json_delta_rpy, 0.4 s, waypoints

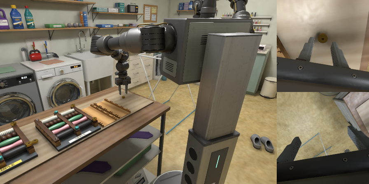R 339 -186 453, 0 0 -100, 0 100 0, 110. L 535 262 60, 0 0 -100, 6 -100 0, 40. Base. Camera -610 589 582, 85 -34 -40, -36 -93 1

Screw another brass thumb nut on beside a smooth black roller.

{"right": {"position": {"x": -0.1, "y": -0.8, "z": -0.2}}, "left": {"position": {"x": 0.4, "y": -0.1, "z": -34.2}, "rotation": {"roll": 0.0, "pitch": -0.1, "yaw": -0.1}, "grip": 0.35}, "base": {"forward": -0.1, "left": 0.0, "turn_left": 0.0}}
